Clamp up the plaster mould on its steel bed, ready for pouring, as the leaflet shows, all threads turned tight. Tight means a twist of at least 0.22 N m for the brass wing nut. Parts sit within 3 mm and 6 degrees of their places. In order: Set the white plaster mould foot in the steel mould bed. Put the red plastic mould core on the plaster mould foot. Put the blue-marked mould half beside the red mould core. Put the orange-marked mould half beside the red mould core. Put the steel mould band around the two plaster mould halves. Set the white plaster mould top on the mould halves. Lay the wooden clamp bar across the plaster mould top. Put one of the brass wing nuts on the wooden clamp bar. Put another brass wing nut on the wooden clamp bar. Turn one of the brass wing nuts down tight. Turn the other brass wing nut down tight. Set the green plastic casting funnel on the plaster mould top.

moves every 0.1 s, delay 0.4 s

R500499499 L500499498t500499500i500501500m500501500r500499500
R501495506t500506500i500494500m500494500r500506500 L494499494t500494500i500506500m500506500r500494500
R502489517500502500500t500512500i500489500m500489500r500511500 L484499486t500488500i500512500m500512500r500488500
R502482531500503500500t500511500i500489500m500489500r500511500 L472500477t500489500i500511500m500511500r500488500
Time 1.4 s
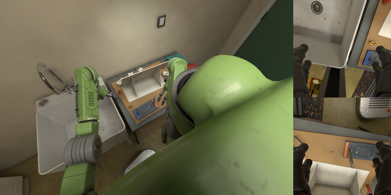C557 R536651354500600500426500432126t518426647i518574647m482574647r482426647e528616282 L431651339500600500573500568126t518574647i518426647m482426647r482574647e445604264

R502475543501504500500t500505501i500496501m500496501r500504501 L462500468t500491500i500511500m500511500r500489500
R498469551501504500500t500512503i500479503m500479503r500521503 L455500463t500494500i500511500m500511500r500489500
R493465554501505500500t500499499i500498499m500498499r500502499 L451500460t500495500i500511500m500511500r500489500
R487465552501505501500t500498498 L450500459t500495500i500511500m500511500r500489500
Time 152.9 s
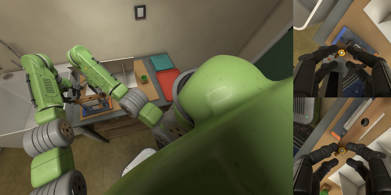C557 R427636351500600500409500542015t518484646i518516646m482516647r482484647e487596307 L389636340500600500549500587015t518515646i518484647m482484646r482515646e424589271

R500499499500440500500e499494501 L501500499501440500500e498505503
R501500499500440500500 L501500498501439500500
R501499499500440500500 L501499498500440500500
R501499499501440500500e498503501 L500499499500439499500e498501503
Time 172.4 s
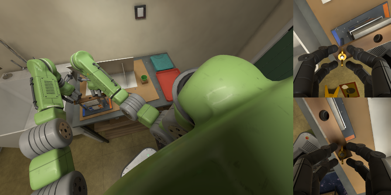C557 R427642351500600500509500600015t518484646i518516647m482516646r482484647e485607308 L389642339500600499599500483016t519516647i518484647m482484646r482516647e424586270

R500495499500445500500 L501495498500445500500
R501498499500442500500 L501499498500441500500
R501499499500440500500 L501500499500440500500
R501500499500440500500 L501500499500440500500
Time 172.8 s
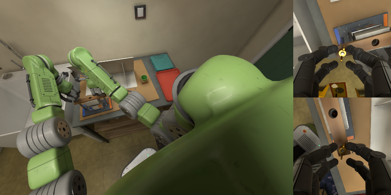C557 R427637351500600500482500598015t518484646i518516647m482516646r482484647e485602308 L389637339500600500600500510016t519516647i518484647m482484646r482516647e424584271

R500499499500441501500 L501499499500440501500
R500499499500440501500 L501499499500439501500
R501499499501440500500 L501499499500439500500
R501499499501440500500 L500499498500440500500
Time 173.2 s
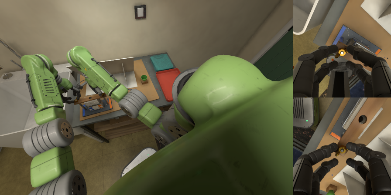C557 R427637351500600500415500552015t518484646i518516647m482516646r482484647e486598307 L389637339501600500559500581016t519516647i518484647m482484646r482516647e424589271

R501499498500440500500 L500499498500440500500
R501499499500440500500 L501499498500440500500
R501499499501441500500 L501499499500440500500
R501499499501441500500e499496501 L501499499500440500500e498502503
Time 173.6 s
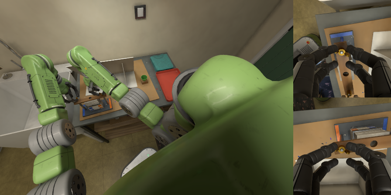C557 R427636351500600500405500469015t518484646i518516647m482516646r482484647e487594307 L389637339500600500476500597016t519516647i518484647m482484646r482516647e423593272

R500500498500440500500e498499502 L501499499500440500500e499499503
R500499499500440500500 L501499498500440500500
R501499499501440500500 L501499498500439500500
R501499499501440500500e498503501 L500499498500439500500e498502502
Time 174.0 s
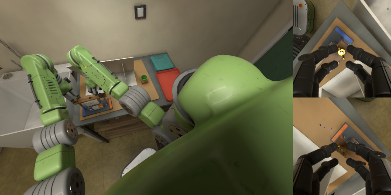C557 R427636351500600500461500408015t518484646i518516647m482516646r482484647e488590306 L389637339500600500410500545016t519516647i518484647m482484646r482516647e423596273

R501499499500440500500e497507502 L501499499500440500500e499498501
R501499499500440500500e497505502 L501499499500440500500e499497501
R501499499501440500500 L501498499500440500500
R501500498501440500500e499500501 L501499498500439500500e498501502
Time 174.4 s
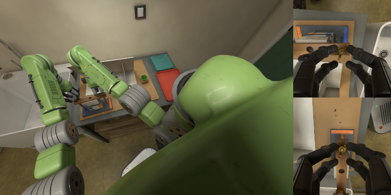C557 R427636351500600500545500411015t518484646i518516647m482516646r482484647e489588306 L389637339500600500408500460016t519516647i518484647m482484646r482516647e423597273

R500499499500440500500e498502502 L500499498500439500500e499499501
R501499499500440500500e497503502 L500499498500440500500e499497501
R501499499500440500500 L501499498500440500500
R501500499500440500500e499499501 L501500498500439500500e499502501
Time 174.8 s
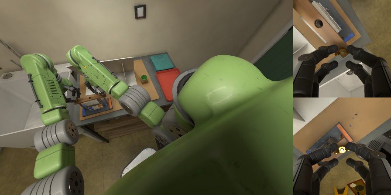C557 R427636351500600500597500476015t518484646i518516647m482516646r482484647e488589306 L389636339500600500471500404016t519516647i518484647m482484646r482516647e423597274

R500499499500440500500 L501499499500439501500
R501499499500443500500 L501499498500443500500
R501499499500449501500e499499501 L501498498500449500500e498502501
R501503499500463501500 L501503498500463500500
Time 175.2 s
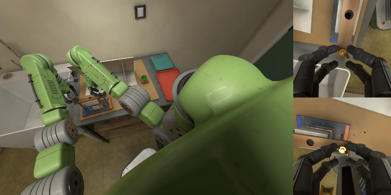C557 R427636351500600500582500558015t518484646i518516647m482516646r482484647e488589306 L389637339500600499554499416016t519516647i518484647m482484646r482516647e423597274

R501511499501482500500 L501510499500481501500
R500513499 L501513499
R500511499500500500500 L501510498501500500500
R500505499 L501505498
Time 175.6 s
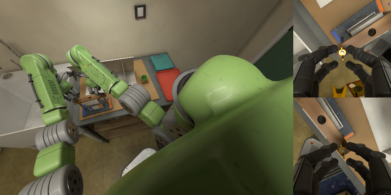C557 R427636351500600500519500598015t518484646i518516647m482516646r482484647e489587306 L389636339500600499598499478016t519516647i518484647m482484646r482516647e422598274

hold
hold
hold
hold
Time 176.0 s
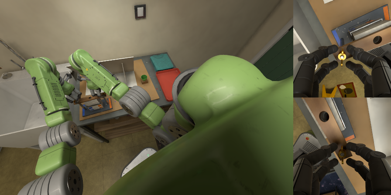C557 R427641351500600500510500600015t518484646i518516647m482516646r482484647e489590306 L389641339500600500599500487016t519516647i518484647m482484646r482516647e423601274

R502499499500499500500t500502500i500497500m500497500r500503500 L500499498500501500500t500497500i500503500m500502500r500497500
Rt500505500i500495500m500495500r500505500 Lt500495500i500505500m500505500r500495500
Ri500495500r500505500 L501498498499501500500t500495500i500505500r500495500
Rt500505500i500495500m500495500r500506500 L501498499t500495500i500505500m500505500r500495500
Rt500504500i500495500m500495500r500506500 Lt500495500i500505500m500505500r500495500
Rt500504500i500495500m500495500r500506500 Lt500495500i500505500m500505500r500495500
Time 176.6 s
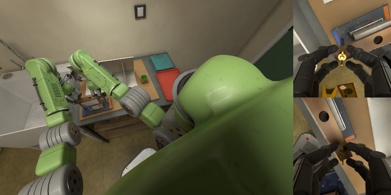C557 R427641351500600500509500600014t518485646i518515647m482515647r482484647e489591306 L389641339500600500599500486015t519515647i518484647m482485646r482515647e423602273

Rt500505500i500497500m500498500r500505500 Lt500501500i500505500m500505500r500497500
R501499499500503500500t500506497i500490495m500490495r500510495 L500500498501503500500t500494497i500508496m500508496r500491496
R501500499500519500500t500517490i500473484m500474485r500526484 L500500498501519500500t500482490i500524486m500524486r500475485
R501500499500537500500t500527482i500461471m500461471r500538471 L501500498500538500500t500471482i500537473m500536474r500461472
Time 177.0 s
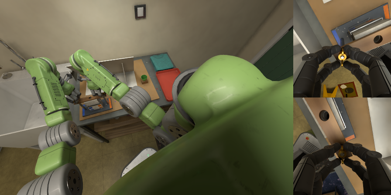C557 R427641351500600500509500600003t518491646i518509647m482510647r482491647e489591306 L389641339500600499599500486003t519509647i518490647m482490647r482509647e423601274

R501499499500551500500t500529480i500460469m500459468r500539469 L501499498500551500500t500469479i500540469m500539470r500458467
R501498499500557500500m500459469 L500498498500557500500t500471480r500459468
R501498499500560500500i500461470m500460470 L500498498500560500500t500471481
R501498499500560500500t500528481 L500498498500561500500m500538471
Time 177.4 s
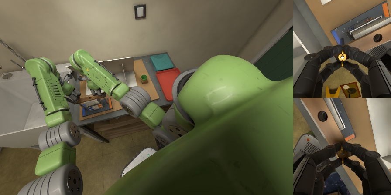C557 R427641351500600500519500598000t518493646i518507646m482508646r482494646e489591306 L389641339500600500597500475000t519508646i518493646m482494646r482508647e423601274

R501498499500560499500 L500498498500561500500
R501498499500560499500 L499498498500560500500
R501498499500560500500 L499498499501560500500
R502498499500560500500e498504502 L499498499501560500500e498496500
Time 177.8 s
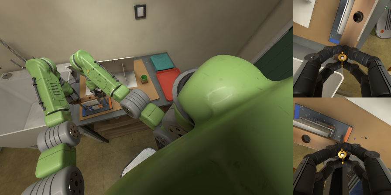C557 R427641351500600500583500556000t518494645i518506646m482507646r482495646e488596306 L390641339500600499551499414000t519506645i518494646m482494645r482507646e423600273

R502498499500560500500 L499498499500560500500
R502498499500560500500 L499498499500560500500
R502498499500560500500 L500498499500561500500
R502498499500561500500 L500498499501561500500
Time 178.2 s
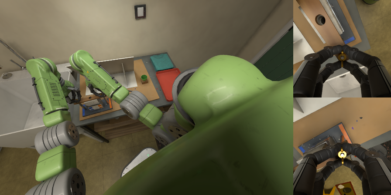C557 R427641351500600500597500474000t518494645i518506646m482507646r482495646e487600307 L390641339500600499468500405000t519506645i518494646m482494645r482507646e424597272

R502498498500561500500 L500498500501561501500
R501498498500560500500 L500498500500560501500
R501498498499560500500 L500498500500560500500
R501498498499560500500 L500498500500560500500
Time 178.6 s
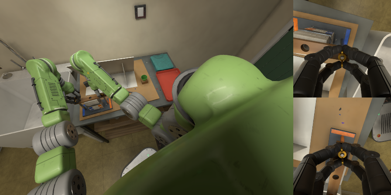C557 R427642351500600500543500410000t518493645i518506646m482507646r482494646e487604307 L390642339501600499407500463000t519506645i518493646m482494645r482507646e424596272

R501498498500560500500 L501498500501561500500
R501498498500560500500 L501498500501561500500
R501498498500560501500 L501498500500561500500
R501498498500560501500 L501498499500560500500t499472482i500540468r500460469
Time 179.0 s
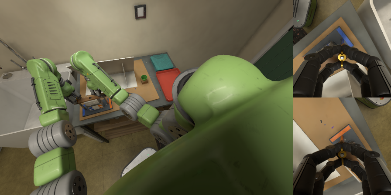C557 R427642351500600500459500409000t518494645i518506646m482507646r482495646e485607308 L389642339500600499412501547000t519506645i518493646m482494645r482507646e424592271

R501498498500560500500 L502498499500560500500e499495501
R501498498500560500500 L501498499500560500500
R501498498500560500500 L501498499500561500500e499500502
R501498498500560500500 L501498499500561499500
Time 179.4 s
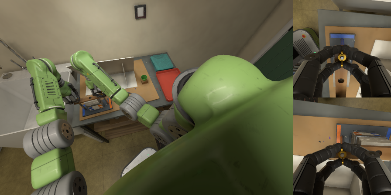C557 R427642351500600500404500471000t518494645i518506646m482507646r482495646e486607308 L389642339500600499479501598000t519506645i518493646m482494645r482507646e424588271

R501498499500560500500 L501498498500560499500e498500501
R501498499500559500500 L501498498500559499500
R501498499501554500500e501493500 L501498498500554500500e498500502
R501498499501546500500 L501498498500546500500
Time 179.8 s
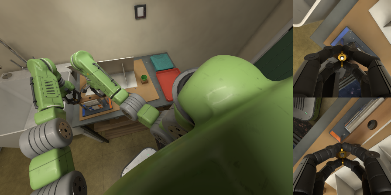C557 R427641351500600500416500554000t518494645i518506646m482507646r482495646e486607308 L389641339500600499561501580000t519506645i518494646m482494645r482507646e425586271

R501498499501528500500 L501498498501528500500
R501498499500512500500
L500498498500502500500
hold
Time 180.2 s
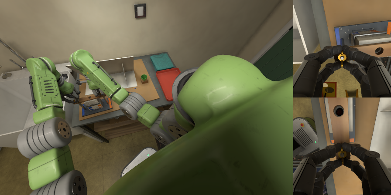C557 R427641351500600499483501599000t518494645i518506646m482507646r482495646e486605308 L389641339500600499600500509000t519506645i518494646m482494645r482507646e425586270

hold
Rt500522487i500469480m500468480r500531480 Lt499478487i500532478m500531480r500467478
Rt500508497i500488495m500488495r500512495 Lt500492497i500512495m500512495r500488495
Rt500499500i500501500m500501500r500499500 Lt500501500i500499500m500499500r500501500
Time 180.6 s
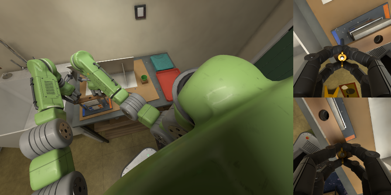C557 R427642351500600499509501600000t518494645i518506646m482507646r482495646e486606308 L390642339500600500599500484000t519506646i518494646m482494645r482507646e425586270

Rt500499500 Lt500501500i500499500
Rt500499499i500501499m500501499r500499499 Lt500501499i500499499m500499499r500501499
Rt500499499i500501499m500501499r500499499 Lt500501499i500498499m500499499r500501499
Rt500495500i500506500m500505500r500494500 Lt500505500i500494500m500494500r500505500
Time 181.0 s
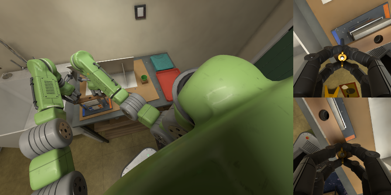C557 R427642351500600500508500600000t518493646i518507646m482508646r482494646e486606308 L389642339500600500599500483000t519507646i518494646m482494646r482507646e425586270

Rt500493500i500507500m500506500r500492500 Lt500507500i500493501m500493501r500507500
Ri500506501m500505501 Lr500505500
Rt500498501 Lt500502500
hold
